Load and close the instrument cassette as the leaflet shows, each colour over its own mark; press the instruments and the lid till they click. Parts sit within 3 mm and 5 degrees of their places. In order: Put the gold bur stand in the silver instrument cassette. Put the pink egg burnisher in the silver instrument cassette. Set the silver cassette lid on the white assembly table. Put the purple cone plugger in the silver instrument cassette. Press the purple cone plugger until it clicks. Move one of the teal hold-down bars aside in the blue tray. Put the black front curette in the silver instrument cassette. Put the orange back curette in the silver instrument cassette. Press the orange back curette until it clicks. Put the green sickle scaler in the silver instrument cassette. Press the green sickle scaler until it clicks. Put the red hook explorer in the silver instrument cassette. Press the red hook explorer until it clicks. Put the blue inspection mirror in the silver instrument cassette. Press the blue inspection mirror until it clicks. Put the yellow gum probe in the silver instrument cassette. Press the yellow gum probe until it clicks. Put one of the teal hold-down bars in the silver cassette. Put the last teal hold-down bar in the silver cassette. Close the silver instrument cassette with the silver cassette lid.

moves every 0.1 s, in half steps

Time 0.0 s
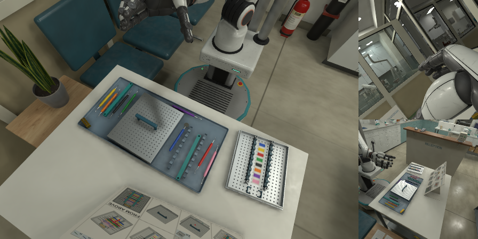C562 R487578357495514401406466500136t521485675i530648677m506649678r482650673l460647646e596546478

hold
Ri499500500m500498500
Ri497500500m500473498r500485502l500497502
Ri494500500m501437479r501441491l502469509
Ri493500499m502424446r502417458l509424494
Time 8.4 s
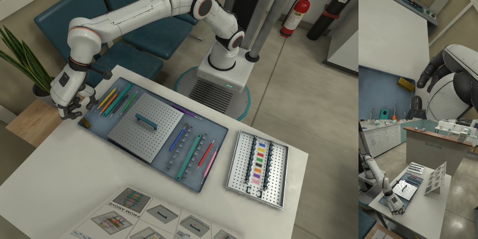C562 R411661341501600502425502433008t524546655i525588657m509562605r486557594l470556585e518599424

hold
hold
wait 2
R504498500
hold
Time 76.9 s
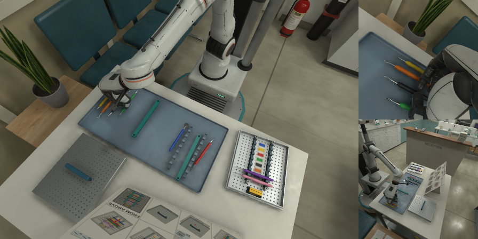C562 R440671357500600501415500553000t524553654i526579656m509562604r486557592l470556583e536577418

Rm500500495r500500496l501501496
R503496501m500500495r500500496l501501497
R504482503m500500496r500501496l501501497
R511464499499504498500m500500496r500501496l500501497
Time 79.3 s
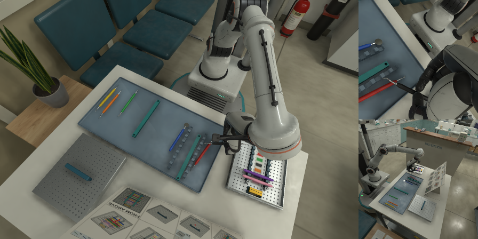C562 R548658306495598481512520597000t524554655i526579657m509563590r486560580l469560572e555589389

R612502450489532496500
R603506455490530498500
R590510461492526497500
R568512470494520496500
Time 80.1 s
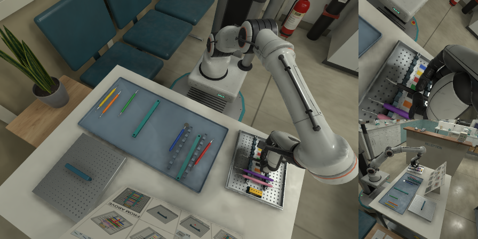C562 R576663292489597477539526588000t524554655i526579657m509563590r486560580l469560572e564599378

R499496503497500499500
hold
hold
R503496496499500498500
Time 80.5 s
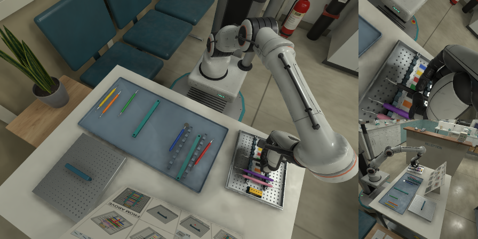C562 R577662292489596476540527588000t524554655i526579657m509563590r486560580l469560572e564598379

R506494490
R507498487
R508500489
R504500494
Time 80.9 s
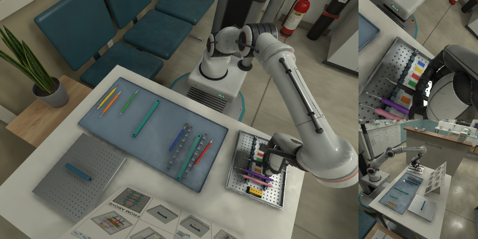C562 R578662289489596476540526588000t524554655i526579657m509563590r486560580l469560572e564602376

hold
hold
hold
hold
Rt502507497i502493496m500501499r500501499
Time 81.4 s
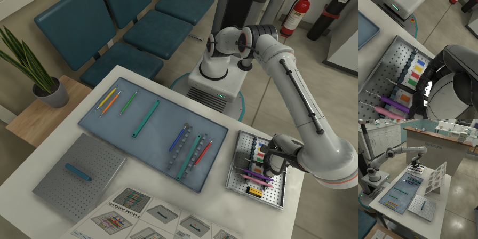C562 R578662289489596475540527588000t524554655i526579657m509563590r486560580l469560572e564602375

R499496503
hold
hold
hold
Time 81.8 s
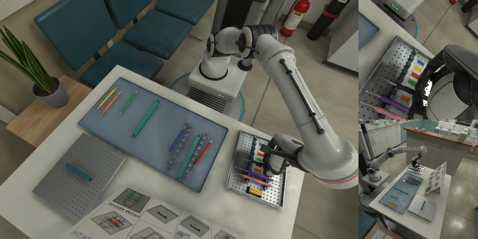C562 R578662289490596475540527588000t524553655i527578656m509564589r486561579l469560572e564602375

R496500509503502505500
R493506513504504512500
R491514513505506515500
R491520513505506515500
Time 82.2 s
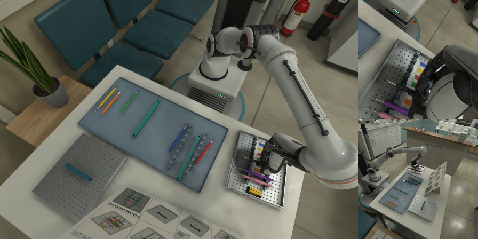C562 R576664291481596479540527587000t524553655i527578656m509564589r486561579l469560572e565602375

R494522510
R498518505
R500514504500502500500
R499514503
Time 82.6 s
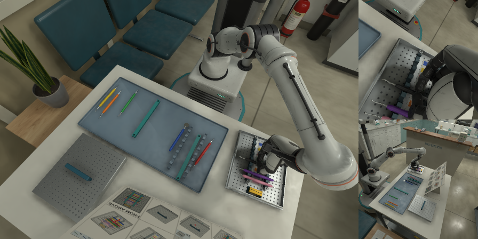C562 R576668292478595480541528587000t525553655i527578656m509564589r486561579l469560572e566602376

R499516503
R499520503
hold
Rt501510496
hold
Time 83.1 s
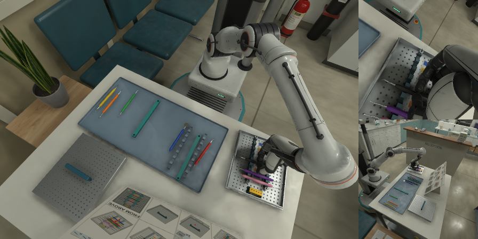C562 R576669292478595480541528587000t525551655i528575653m509564589r486561579l469560572e566601376

hold
R497520499
R497524499
hold
R497522499
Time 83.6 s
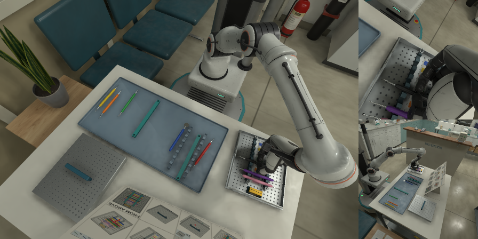C562 R576669292478595479541529587000t525551655i528575652m509564589r486561579l469560572e566601376

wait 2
R497516499t500506498i500498501
R498510501t500501500i500499500
R498506501t500499500i500501500
R496502502t500498500i500502500
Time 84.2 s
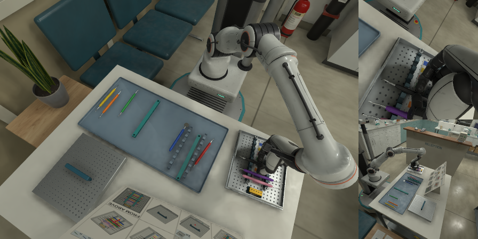C562 R576669292478595480541528587000t525550654i528575652m509564589r486561579l469560572e566602376

R497498504
R499492503
R499478503i500501500
R496466504500498500500i499502501m500499502r500499502l500499502
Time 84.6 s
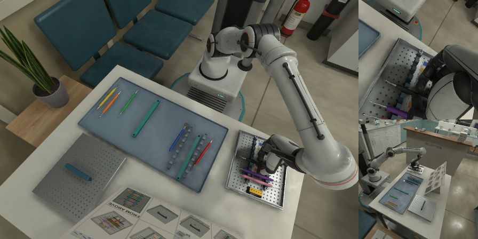C562 R576668292478596480541527587001t525548655i528577652m509564589r486561579l469560572e566602376

R471454514502492499500t500501500i499504503m500499508
R444452526504484498500i498505503m500499508r500497508l501497507
R414458539508476498500i499504503m500500509r500498506l501498504
R396472548513472498500i499503502m499499507r500496506l501498507
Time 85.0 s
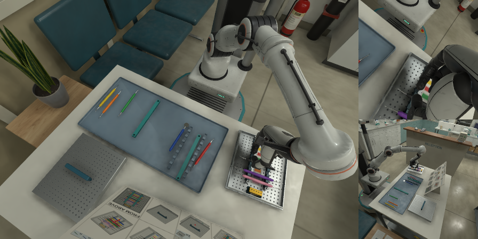C562 R565658297482596480531525592002t525549655i526582655m509563598r486558586l469557578e562597380

R383486552513468498500m500498506r500498505l501499506
R379494554513466500500m500499504l501499506
R380498556514468502500m500500503r500500503l501500503
R378498555514468502500r500501502
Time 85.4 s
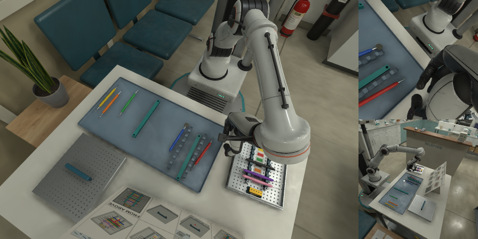C562 R541656308489598484507517598002t525549655i526584657m509561605r486556592l470555584e554589389

R378498555513466500500r500501502
R378500555516466501500
R378500555514466502500
R378500555514466502500
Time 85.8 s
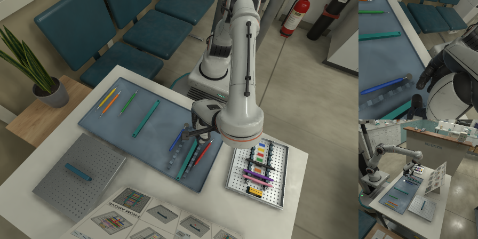C562 R515656320494599490482508598002t525549655i526584657m509561605r486557593l470556585e548585396

R378498555513468504500
R379500554514468506500
R381500553513466507500
R379500554513466507500
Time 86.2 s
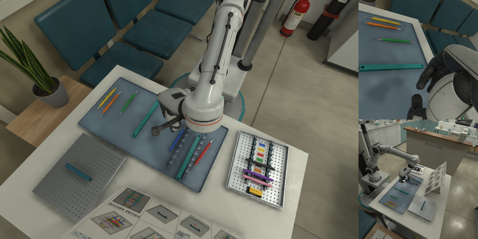C562 R489656331495600498458500591002t525549655i526584657m509561605r486557593l470556585e544582403

R382498555511466508500
R384500554512466510500
R381500553512466510500
R383500552512468510500
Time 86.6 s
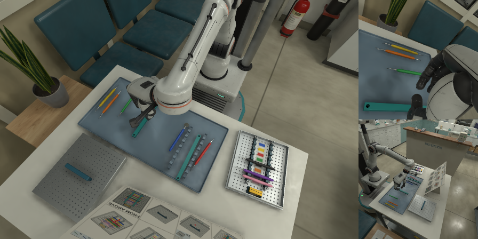C562 R464657343491599505436491576002t525549655i526584657m509561605r486557593l470556585e540579409

R381502553510468511500
R387504550509468509500
R398508547509470509500
R419512539506476508500
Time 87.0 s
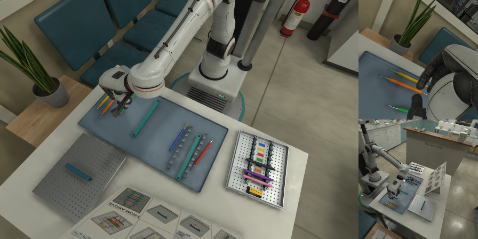C562 R439658354486599509420483558002t525549655i526584657m509561605r486557593l470556585e537578415

R442514527504482507500
R462514519502488508500
R481508512
hold
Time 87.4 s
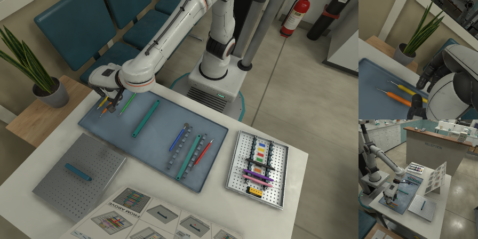C562 R430661358482598510416480550002t525549655i526584657m509561605r486557593l470556585e536578417

hold
hold
hold
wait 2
R500500500
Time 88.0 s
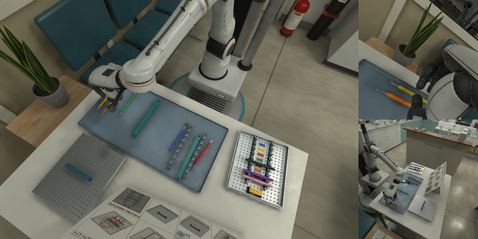C562 R430661358481598510416479550002t525549655i526584657m509561605r486557593l470556585e536578417

hold
hold
hold
R505504502496500493500
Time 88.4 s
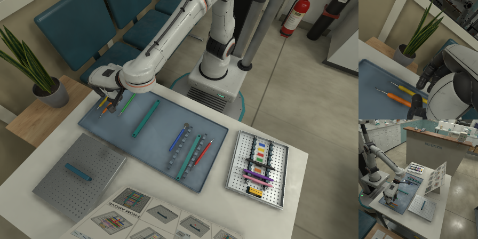C562 R430661358482598509416480550002t525549655i526584657m509561605r486557593l470556585e536578417

R509512500494498487500
R509526500494498487500
R507536501495500491500
R504538500497500495500
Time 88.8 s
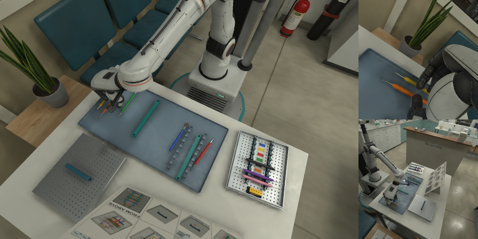C562 R432668357490599506414488550002t525549655i526584657m509561605r486557593l470556585e535578417

R503530501
R501516502
R501502502
hold
hold
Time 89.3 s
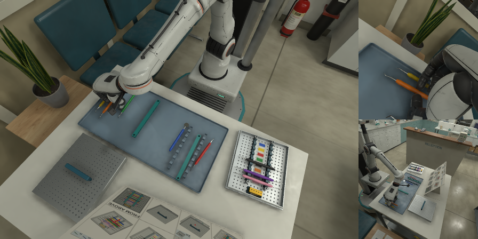C562 R432671357490599505414489550002t525549655i526584657m509561605r486557593l470556585e534579416

Rt500505500i500495500
hold
Ri501495500
Rt500503500i501495500
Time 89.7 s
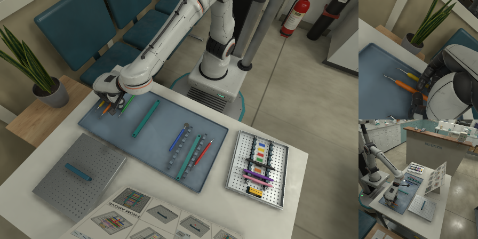C562 R432671357490599505414489550000t525554655i526579657m509561605r486557593l470556585e534579416

Rt500503500i501495500
Rt500500499i500499499
Rt500503497i500497497m500500498r500501498l500500498
Rt501506496i501494496m500499495r500500496l500500496
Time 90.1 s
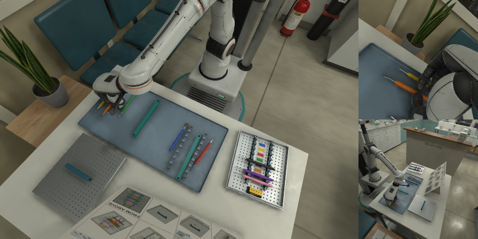C562 R432671357490599505414489550000t524553654i526578657m509562604r486557592l470556583e534579416

R501492502t501507496i501493496r500500496l501500496
R501476502t501508496m500500495r500500496l501501496
R510458497501496502500m500500495r500500496l501501496
R526444489502492504500r500501496
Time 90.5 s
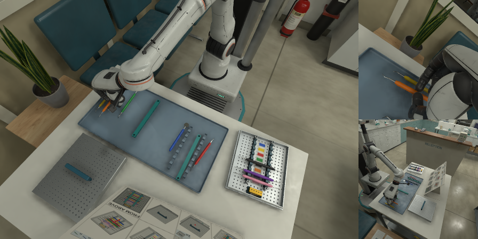C562 R433665357489599505413488549000t524553654i526578657m509561597r486557587l470557578e535578417

R551440477503484510500m500500496r500501496l500501497
R580446464504476521500m500500496r499501496l500501497
R603460455507470532500
R612476450508468538500m500501496r499501497l500501497
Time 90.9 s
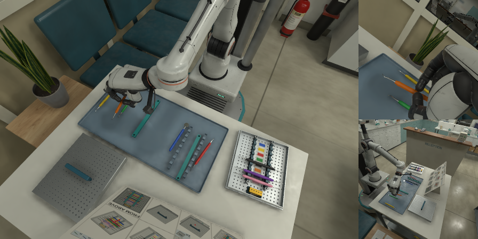C562 R450654348470595506410470531000t524553654i526578657m509561593r486558582l469558575e547574425

R615490449508466543500
R615498449508464543500
R615502449507464541500m500502498r500502499l500501499
R612502450506466535500
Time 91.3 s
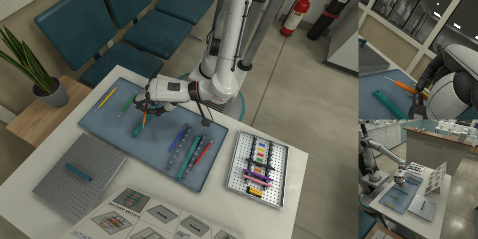C562 R474652336440580499420440505000t524553654i526578657m509563589r486559580l469559573e554573431

R612504450505464529500
R608504452504464521500r500502499
R608504452502464513500
R605502451501464506500
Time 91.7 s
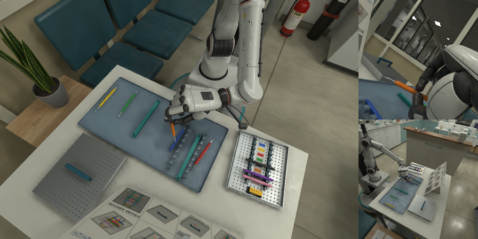C562 R497652325431570483432429484000t524553654i526578657m509564589r486561579l469560572e557573431

R604502450504462498500
R606500449506462490500
R604498450510462484500
R602498449516462478500
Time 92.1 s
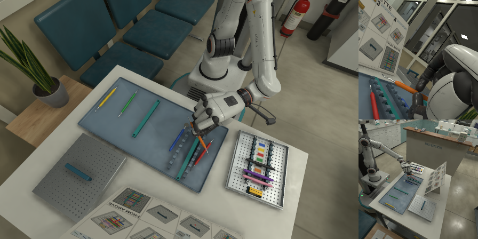C562 R521653313442576470435435461000t524553654i526578657m509564589r486561579l469560572e558572435

R603498446522462473500
R603498446529464468500
R603498446531462464500
R596500447533464463500
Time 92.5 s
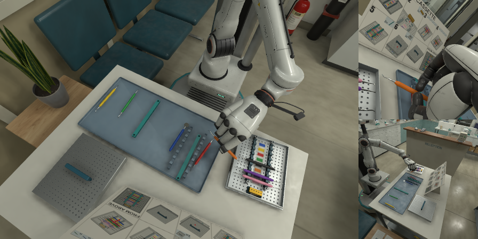C562 R544654301467591477437460433000t524553654i526578657m509564589r486561579l469560572e557572436

R597502444535464462500
R598506442533464463500
R592512447527466469500
R580520455520470474500
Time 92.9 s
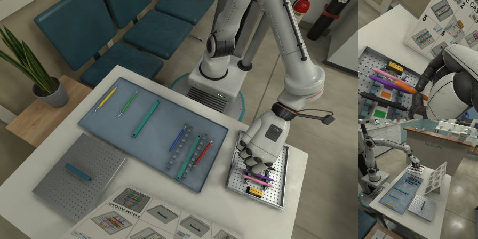C562 R566657290492600495450492414000t524553654i526578657m509564589r486561579l469560572e560573425

R560524468513478482500
R537522479505486488500
R521516487501490493500
R507508496
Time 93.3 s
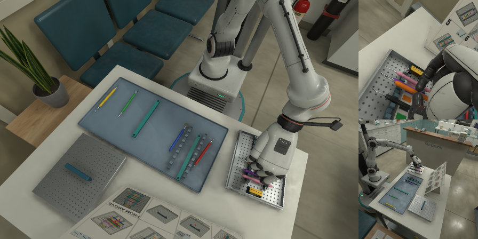C562 R574661286498600500458499409000t524553654i526578657m509564589r486561579l469560572e562575418

hold
hold
R498498501
R499504503499500498500
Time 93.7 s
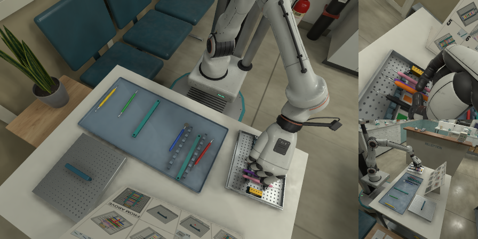C562 R574662286499600500459499409000t524553654i526578657m509564589r486561579l469560572e561575418

R500516504500500496500
R500524504499502494500
R499520503498502496500
R499514503
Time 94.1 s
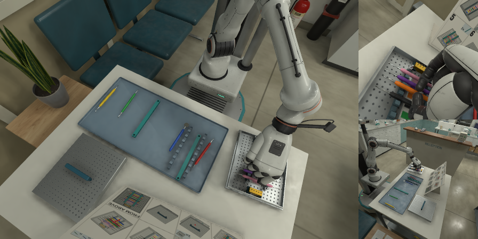C562 R574666287502600499458500409000t524553654i526578657m509564589r486561579l469560572e561575418

hold
hold
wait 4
R496498502
hold
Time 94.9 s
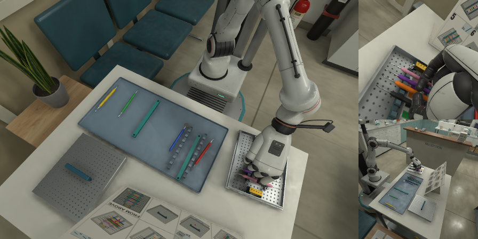C562 R574667287502600499458500409000t524553654i526578657m509564589r486561579l469560572e561575418

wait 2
Rt501504498i501496498
Rt500501500i500499500
Rt500499500i500501500
Rt500498500i500502500
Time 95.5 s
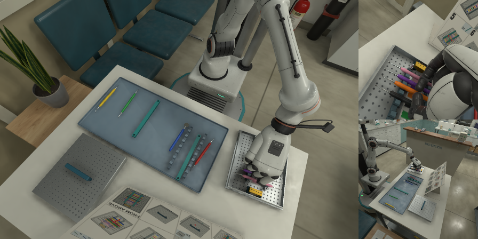C562 R574667287502600499458500409000t524553655i526578657m509564589r486561579l469560572e561575418

Rt500497500i500503500
Rt500497500i499504500
Ri499504500
Ri499504500
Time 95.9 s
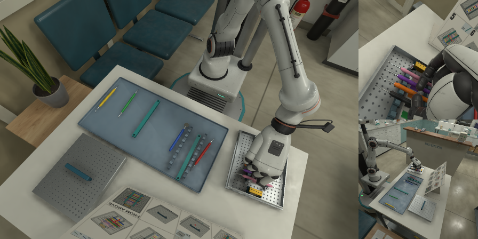C562 R574667287502600499458500409002t524550655i526582656m509564589r486561579l469560572e561575418

hold
hold
R500494504500498500500
R502484508501496502500
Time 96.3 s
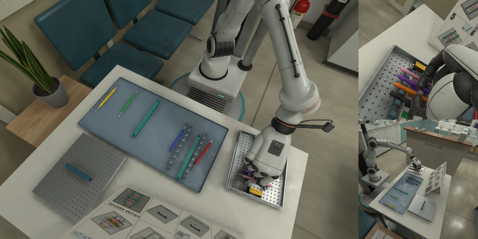C562 R574667287502600499458500409003t524550655i525584656m509564589r486561579l469560572e561575418

R505484515501494502500m500499505r500498503l501498503
R509494522503492501500m500499508r500499505l500498505
R509508522503492501500m500499508r500497510l501497508
R505518513i500499500m500499505
